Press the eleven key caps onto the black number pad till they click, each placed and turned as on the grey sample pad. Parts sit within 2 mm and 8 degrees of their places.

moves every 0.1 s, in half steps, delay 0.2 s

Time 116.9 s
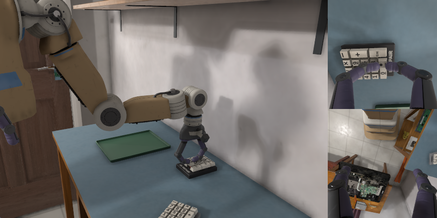C518 R426544340500600500572500569126t500426646i500574647e385467307 L524619465500600500412500453009t500513630i500488631e459564443

Lt500498499i500503499
Lt500501500i500499500
Lt500503500i500497500
Lt500505500i500495500
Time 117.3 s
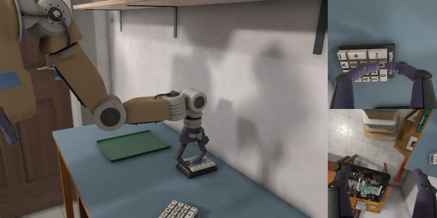C518 R426544340500600500572500569126t500426646i500574647e385467307 L523620465500600500412500453009t500514630i500488631e459564443

Lt500503500
hold
Li500497501
Lt500498500i500499500
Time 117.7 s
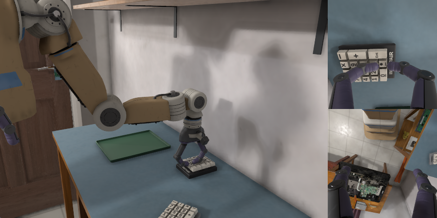C518 R426544340500600500572500569126t500426646i500574647e385467307 L523620465500600500412500453016t500518630i500485630e459564443

L498492500t500496499i500504499
L498488498t500494498i500507497
Lt500493497i500510495
L496494501t500494497i500509495
Lt500499502i500502503
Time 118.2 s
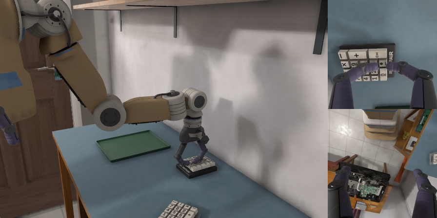C518 R426544340500600500572500569126t500426646i500574647e385467307 L523619465500600500412500453011t500514629i500486630e459564443

Lt500500503i500500505
Lt500499503i500500504
Lt500496501i500504501
Lt500495500
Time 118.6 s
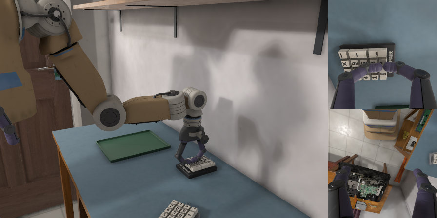C518 R426544340500600500572500569126t500426646i500574647e385467307 L523619465500600500412500453001t500510629i500492630e459564443

Lt500498498i500504498
L498502500t500498498i500504497
L496510501t500498498
L496514499i500504498
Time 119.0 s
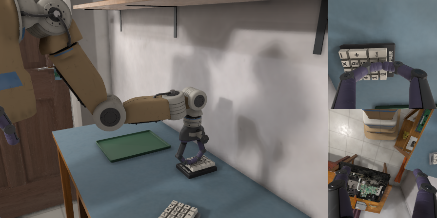C518 R426544340500600500572500569126t500426646i500574647e385467307 L523619465500600500412500453000t500507631i500494631e459564443

L496514499t500497499i500505498
Lt500495498i500509496
Lt500493497i500511495
hold
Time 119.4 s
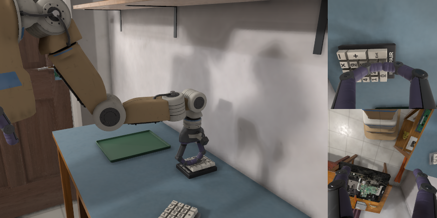C518 R426544340500600500572500569126t500426646i500574647e385467307 L523621465500600500412500453000t500507629i500494629e459564443

L496510499
L496508499
L496492499t500497499i500507497
L496468499t500503501i500498501
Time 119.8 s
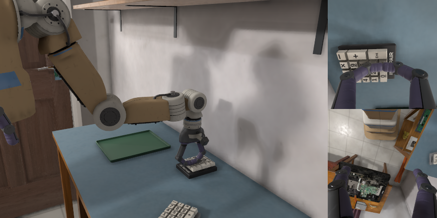C518 R426544340500600500572500569126t500426646i500574647e385467307 L523621465500600500412500453000t500506628i500495629e459564443

L500426500t500517502i500481501
L504392499502500498500t500525503i500472508
L510392501t500525511i500464517
L516412500500502498500t500524515
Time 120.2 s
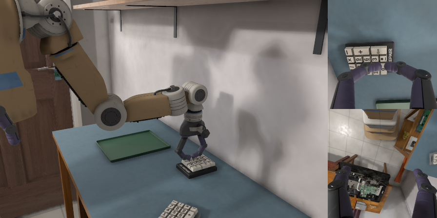C518 R426544340500600500572500569126t500426646i500574647e385467307 L524612465500600500412501453013t500516630i500486630e459564444

L520444501500502498500i500485508
L520472501500500498500i500495502
L514488500500500498500
L508492501
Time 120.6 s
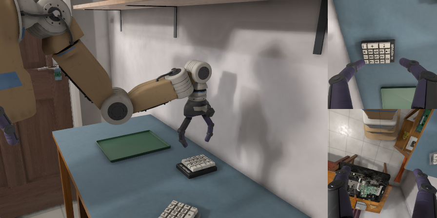C518 R426544340500600500572500569126t500426646i500574647e385467307 L528597465502600501411503454072t500544645i500455646e464560447

L502496500t500501500
Lt500501500
hold
hold
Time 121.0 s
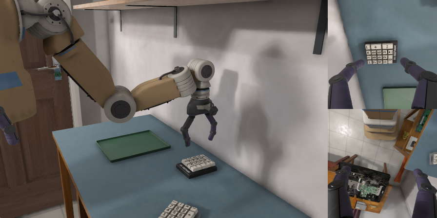C518 R426544340500600500572500569126t500426646i500574647e385467307 L530596465503600501411503454074t500546646i500454647e466559447

hold
hold
hold
hold
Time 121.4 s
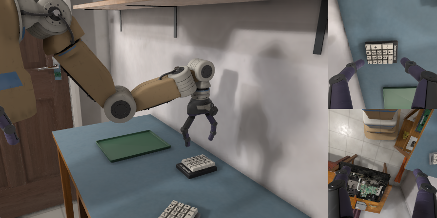C518 R426544340500600500572500569126t500426646i500574647e385467307 L530596465503600501411503454075t500546646i500454647e466559447

hold
hold
hold
hold
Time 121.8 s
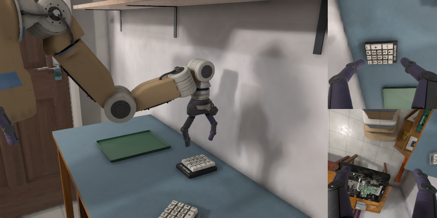C518 R426544340500600500572500569126t500426646i500574647e385467307 L530596465503600501411503454075t500546646i500454647e466559447

done
